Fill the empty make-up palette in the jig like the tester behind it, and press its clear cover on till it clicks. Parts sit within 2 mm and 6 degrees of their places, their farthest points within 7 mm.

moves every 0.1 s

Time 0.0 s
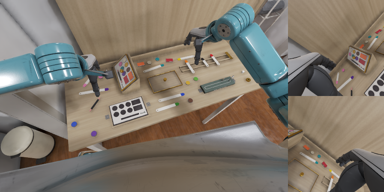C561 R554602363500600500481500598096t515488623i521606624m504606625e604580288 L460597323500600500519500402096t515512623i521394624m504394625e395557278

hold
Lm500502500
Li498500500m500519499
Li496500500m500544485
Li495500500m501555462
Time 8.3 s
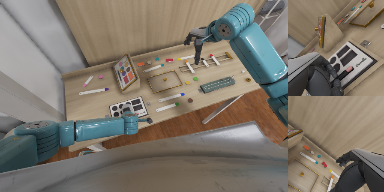C561 R554602363500600500481500598096t515488623i521606624m504606625e604580288 L483673317500600500535500406000t517464606i519445608m506455565e431592270

hold
Lt500502500i500498500
Lt500502500i499497500
Lt500504500i499496500
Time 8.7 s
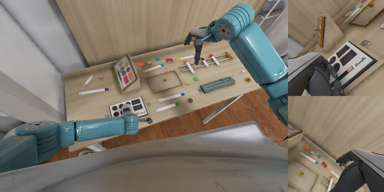C561 R554602363500600500481500598096t515488623i521606624m504606625e604580288 L483674317500600500535500406003t517467606i518442607m506455565e431592270

Lt500503500i499495500
Lt500501500
Li499497500
L500496500
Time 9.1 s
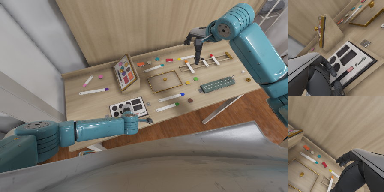C561 R554602363500600500481500598096t515488623i521606624m504606625e604580288 L483673317500600500535500406007t517469606i518438607m506455565e431592270

L499490500i499498501
L492483497501502500500t500507501i499493500m500501504
L482480491500506500500t499511500i498489500m500501507
L470482484500511500500t499511501i499490500m500501507e455486496
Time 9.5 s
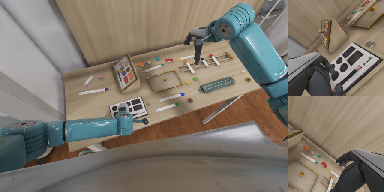C561 R554602363500600500481500598096t515488623i521606624m504606625e604580288 L480667315500600500531500405015t517474607i517431608m506457568e423590269

L460488480500514500500m500500505e447481491
L454495477500516500500t500503500m500500503e445479485
L452499476499517500500e447477480
L452500476499517500500e451475477
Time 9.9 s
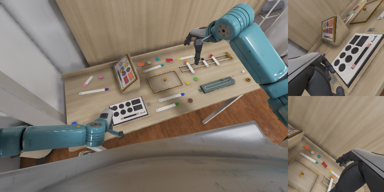C561 R554602363500600500481500598096t515488623i521606624m504606625e604580288 L459664305500600500506500400025t517481607i517426608m506457574e401582264

L453501476500517500500e455473475
L455504477500516500500
L459507479500514500500
L470510485500511500500
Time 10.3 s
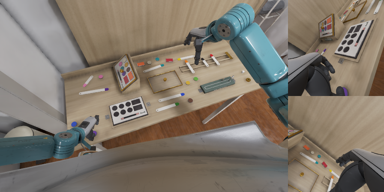C561 R554602363500600500481500598096t515488623i521606624m504606625e604580288 L441666295500600501484501401025t517481607i517426608m506457574e385572253

L483513491499506500500
L493511497499502500500
hold
L500501500
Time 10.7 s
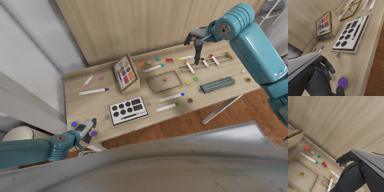C561 R554602363500600500481500598096t515488623i521606624m504606625e604580288 L438670294500600500480500402025t517481607i517426608m506457574e383571250

L500500500
hold
L500504500
L501509499
L501513499
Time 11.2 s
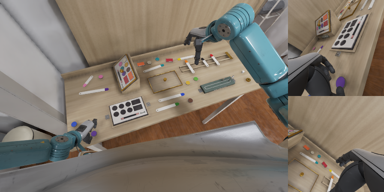C561 R554602363500600500481500598096t515488623i521606624m504606625e604580288 L438672294500600500481500402025t517481607i517426608m506457574e384573250

L500513499i500501500
L500510500t500495500i500505500e505505503
L500508500e504503503
L499505501i500505500
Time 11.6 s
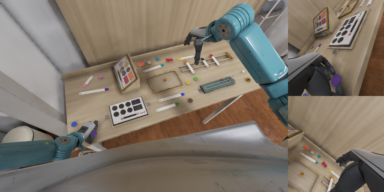C561 R554602363500600500481500598096t515488623i521606624m504606625e604580288 L438676294500600500481500402019t517477607i517430607m506457574e386575251

Li500505500
L500502499500500500500t500498500i500505501
Lt501498500i501505501
Lt500501500i500501500
Lt500499499i500501499m500500499
Lt500496498i500503498m500500497
